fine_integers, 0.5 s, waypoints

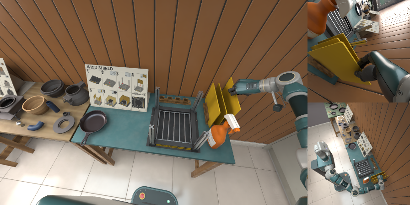R 663 -360 1031, 51 0 -86, -2 100 -1, 0, tips 15 41 124, 24 55 126, 6 55 125, -10 40 60, -21 40 54. Base. Camera 128 6 1559, 60 10 -79, 17 -99 0
66313,-36042,103082,-291,26027,-35,0,1501,4059,12434,2404,5477,12551,624,5489,12520,-985,3986,5985,-2133,3985,5443,0,0,0

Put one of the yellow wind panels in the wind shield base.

66353,-35979,116214,-284,26036,-4,0,1675,5495,11905,2214,4857,12262,610,4841,12176,-984,4097,5706,-2153,4130,5139,1,9,-2
